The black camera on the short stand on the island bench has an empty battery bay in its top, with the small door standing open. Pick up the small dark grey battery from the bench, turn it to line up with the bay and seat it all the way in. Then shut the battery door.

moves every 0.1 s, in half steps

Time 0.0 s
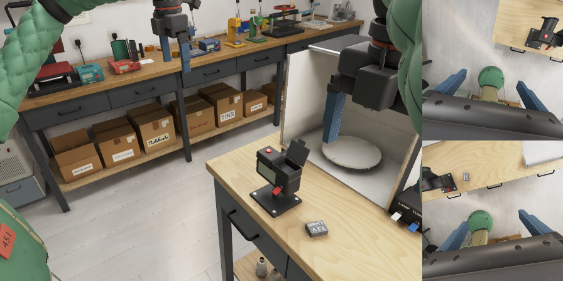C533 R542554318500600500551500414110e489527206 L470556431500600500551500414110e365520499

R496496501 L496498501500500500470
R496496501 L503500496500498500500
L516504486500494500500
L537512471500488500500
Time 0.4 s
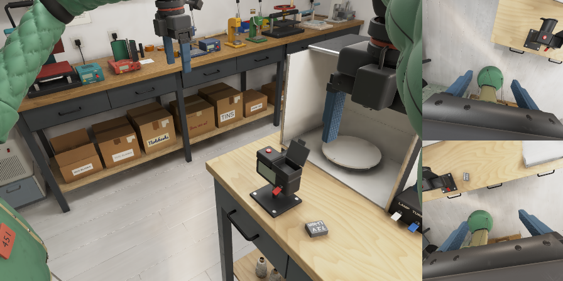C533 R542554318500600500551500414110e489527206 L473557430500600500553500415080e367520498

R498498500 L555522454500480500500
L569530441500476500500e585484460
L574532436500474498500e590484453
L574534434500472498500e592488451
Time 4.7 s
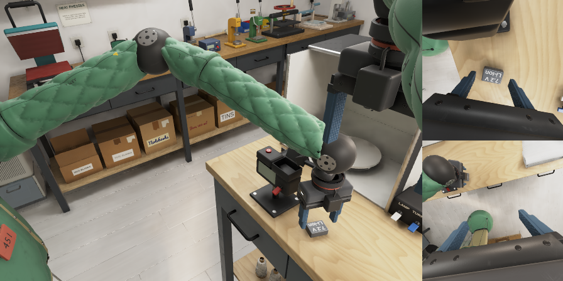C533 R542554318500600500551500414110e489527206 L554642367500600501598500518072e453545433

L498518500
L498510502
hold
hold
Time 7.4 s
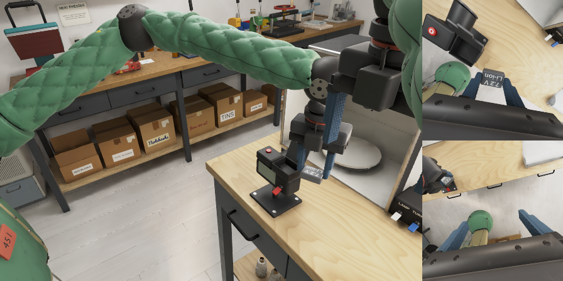C533 R542554318500600500551500414110e489527206 L547602372501600500578500438047e443532443

L463448535500536502500e479498531
L459464545500536500500e478504539
L458480550500536500500e477512545
L464498551500534500500e483522544
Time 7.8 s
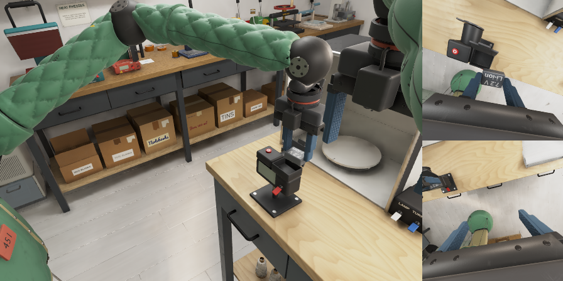C533 R542554318500600500551500414110e489527206 L539596381501600500559499420047e436530453

L475508547500528502500e491526533
L486512538500516502500e499524520
L494510527
L498504514
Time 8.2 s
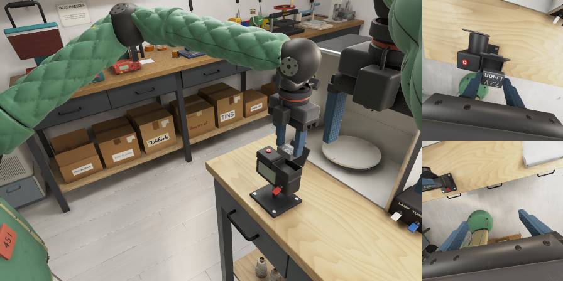C533 R542554318500600500551500414110e489527206 L538599388500600500551500414047e433532460

L497500506
hold
hold
L498506502
L499516504
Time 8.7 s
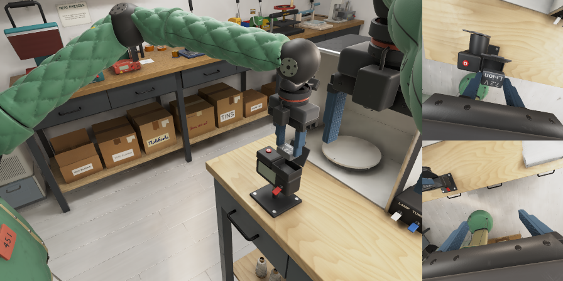C533 R542554318500600500551500414110e489527206 L538600389500600500551500414047e433532460

L501528506
L501534504
L498534502
L496532501e517522494
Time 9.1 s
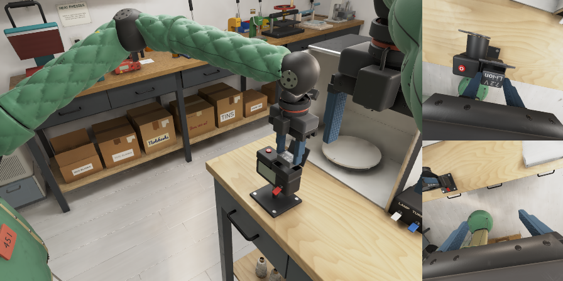C533 R542554318500600500551500414110e489527206 L538607389500600500551500414047e434536461

L496526501
L496520499
L498514500
L498506502
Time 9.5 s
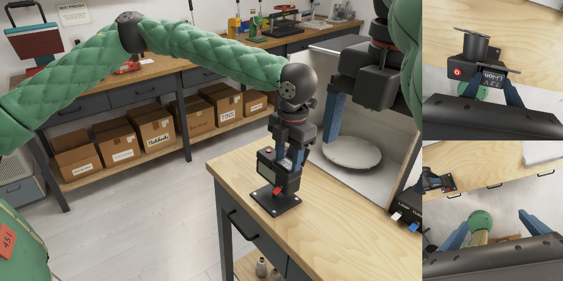C533 R542554318500600500551500414110e489527206 L538612389500600500551500414047e435538461

hold
hold
L496498499500500498510
L496498499500500498509
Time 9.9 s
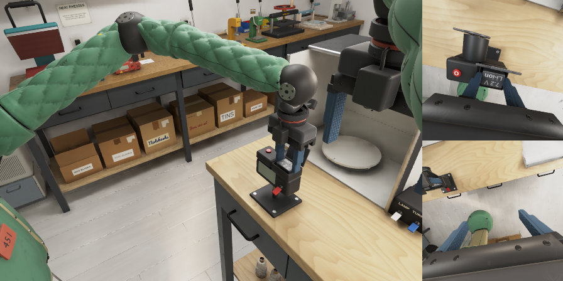C533 R542554318500600500551500414110e489527206 L539612389501600500551499414053e435538462

L496498499500500500500
hold
L495498505500500500480
L495494505
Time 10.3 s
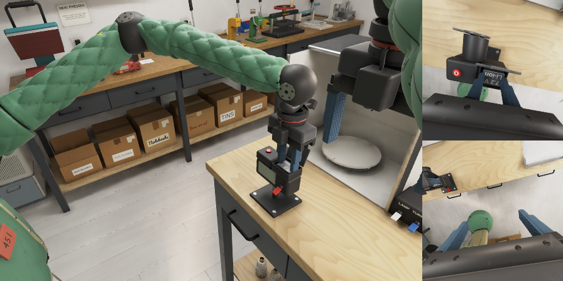C533 R542554318500600500551500414110e489527206 L538612390501600500551500414035e434538462

L498492502
L498492500500500500465
hold
hold
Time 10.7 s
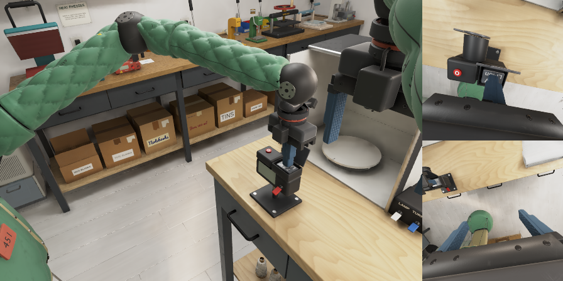C533 R542554317500600500551500414110e489527206 L539612390501600500551500414000e434538462

hold
hold
L496500501
L498504502
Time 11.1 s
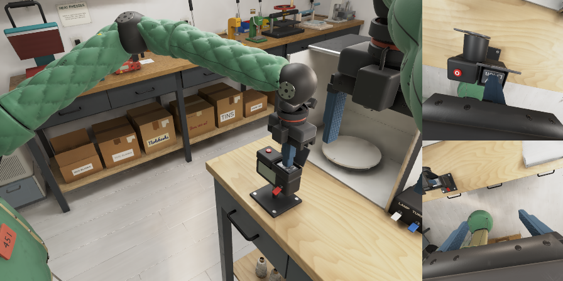C533 R542554318500600500551500414110e489527206 L538612390501600500551500414000e434538462

L498506500
L498504500
hold
hold
L498484502
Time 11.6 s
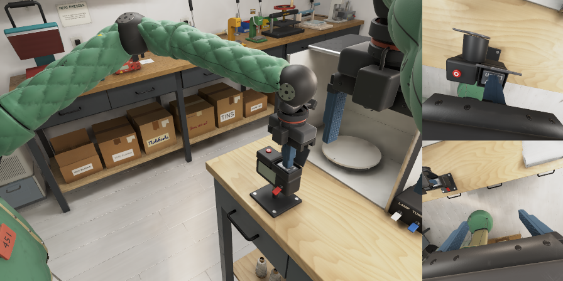C533 R542554318500600500551500414110e489527206 L539612390501600500551500414000e435539462

L498464502e508496487
L501442504e504486484
L507434507e507486481
L516434513e513492478
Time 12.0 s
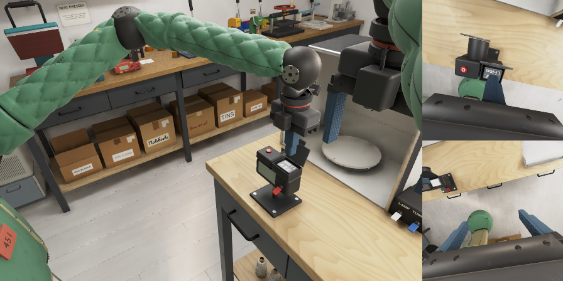C533 R542554318500600500551500414110e489527206 L540602391501600500551500414000e433534461

L524438518e518498474
L535454523e524506471
L539472526
L539490526
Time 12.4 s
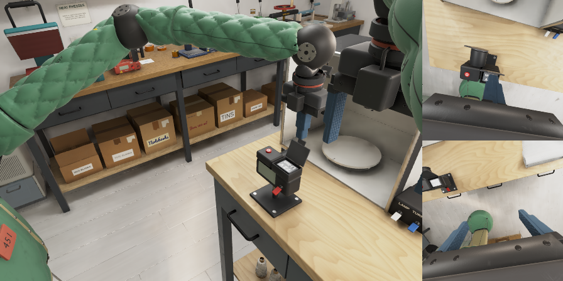C533 R542554318500600500551500414110e489527206 L547594394500600500551500414000e435533457

L535504525
L522518517
L509524509
L494526499
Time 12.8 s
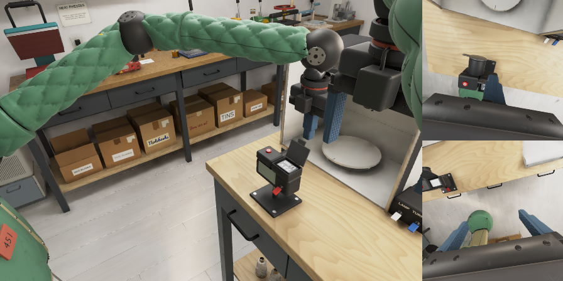C533 R542554318500600500551500414110e489527206 L552598398500600500551500414000e438537456

L481520491e511514496
L474512486e507506497
L468504483e504502499
L464502481
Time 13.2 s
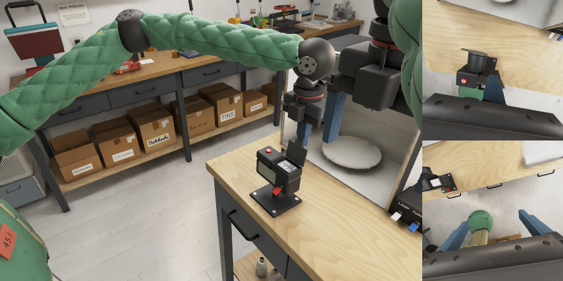C533 R542554318500600500551500414110e489527206 L547601395501600500551500414000e436536458

L462502480
L464504481
L466510481
L470516483
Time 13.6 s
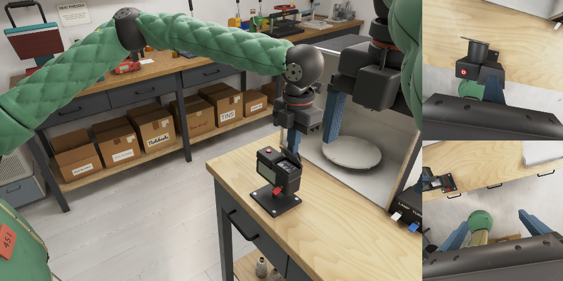C533 R542554318500600500551500414110e489527206 L541603391501600500551500414000e434535460

L474520486e508512497
L479522491e511512496
L485522494
L488520496
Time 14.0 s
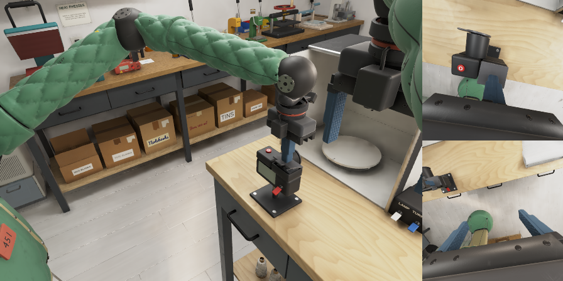C533 R542554318500600500551500414110e489527206 L537608389501600500551500414000e433536462

L492518497
L494512499
L496508499
L496504501
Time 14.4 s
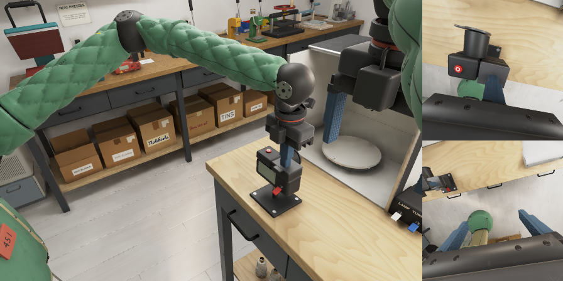C533 R542554318500600500551500414110e489527206 L537611389501600500551500414000e434537462

L496502501
L496502501
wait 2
L496488499
L494472499500500500540
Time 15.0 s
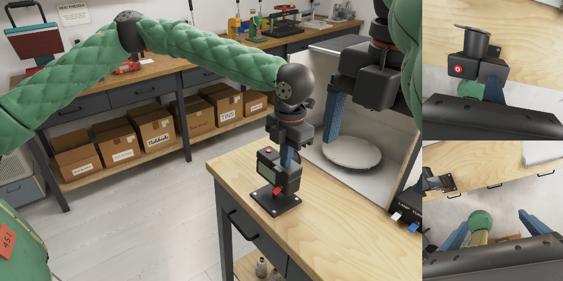C533 R542554318500600500551500414110e489527206 L537611389501600500551500414000e434537462

L488442496500500500540e500482486
L481420491500500500540e494470485
L472406486500500500540e490464486
L464406481500500500540e490464486
